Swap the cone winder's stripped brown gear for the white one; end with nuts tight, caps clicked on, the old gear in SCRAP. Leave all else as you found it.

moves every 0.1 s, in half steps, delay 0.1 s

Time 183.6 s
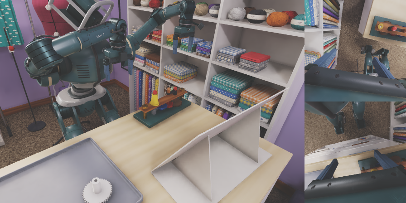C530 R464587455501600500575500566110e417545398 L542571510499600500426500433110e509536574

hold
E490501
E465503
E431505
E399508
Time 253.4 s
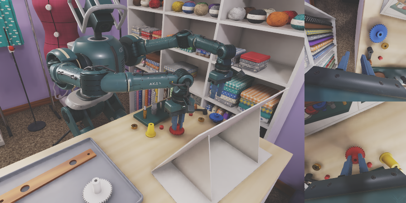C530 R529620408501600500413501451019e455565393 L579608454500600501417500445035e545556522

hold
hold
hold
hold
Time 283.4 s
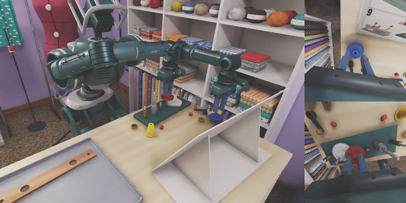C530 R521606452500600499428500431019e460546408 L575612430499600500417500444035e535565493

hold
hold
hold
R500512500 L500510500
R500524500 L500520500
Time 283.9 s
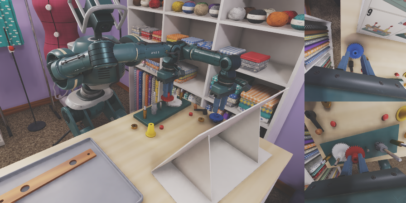C530 R521607452501600500428501431019e460547407 L575612430499600500417500444035e535565493

R500538500 L500530500
R500542500e507514498 L500532500501500498500
R498536499e506510499 L500524500
R500522500500500500519 L500514500500500500465
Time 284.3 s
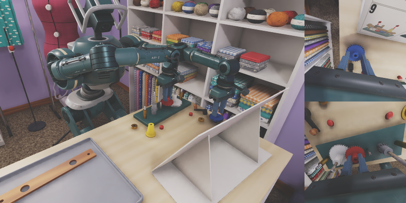C530 R521614452501600500428501431019e461550407 L575618430500600500417500444035e536567494

hold
R500504500
hold
R500498500
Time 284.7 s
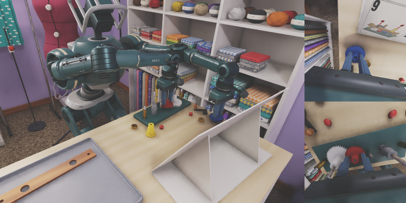C530 R521616452501600500428501431038e461551407 L575620430500600500417500444019e536568495

R500484500 L500500500
R500464500
R500442500
R500428500500500500522e490468510 L500498500
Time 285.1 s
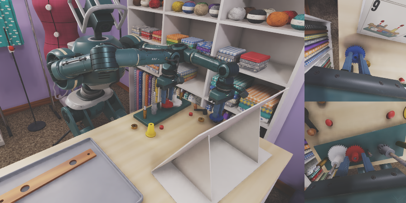C530 R521613452501600500428501431038e461549407 L575620430500600500417500444019e536568495

R497424497500502500500e487464510 L498486499500498500500
R492428491500508500500e482466503 L494468501500492500500
R470442467500518500500e465470479 L469452506500468500500
R448458444500526500500e442472454 L439446514500444500500
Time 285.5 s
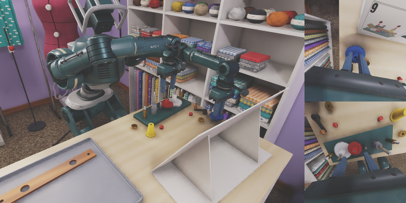C530 R520598451501600500426501432057e458543408 L575617430500600500419500442019e536566495

R431478427500530500500e426480436 L415446521500428503500
R424492419500534500500e417488434 L401452522500420503500
R421502416500536503500e411496434 L394458524502416504500
R420508415500536503500e409502440 L390464526502416504500
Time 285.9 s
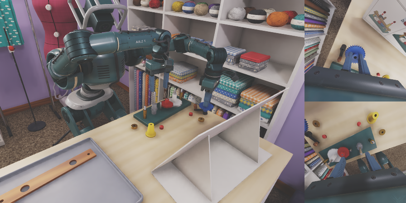C530 R507592437502600500414501449060e443538396 L559606433501600500454500411019e541557507

R420510415499534502500e405508445 L390466526502416504500
R421514416500534500500e403514451 L390468526500416503500e491456526
R421516416500534500500e404520456 L390470526500416503500e485452521
R421518416499534502500e403524464 L391474524502418504500e483454514
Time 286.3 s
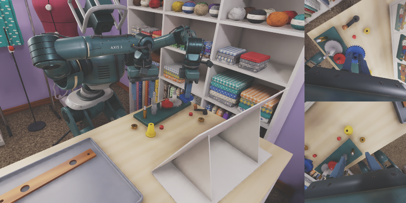C530 R490594419502600500404501473060e424540384 L537599439501600500513500401019e540548515

R421520416500534503500e403528469 L398480522502426504500e481460507
R423520418502534501500e403534476 L411488520502434501500e482464503
R423522418500534500500e403538482 L442504514502456501500e489480501
R423524418499536502500 L471520507502478501500e497496497
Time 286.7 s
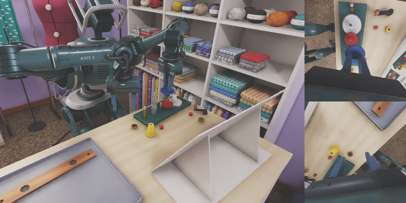C530 R474598402501600501400501497060e403546377 L517594444501600500562500421019e537540517

R424524416499536502500 L492532501500492503500e503508497
R424524419499534502500 L498534499
R424526419499534502500 L500524500
R423526418499534502500
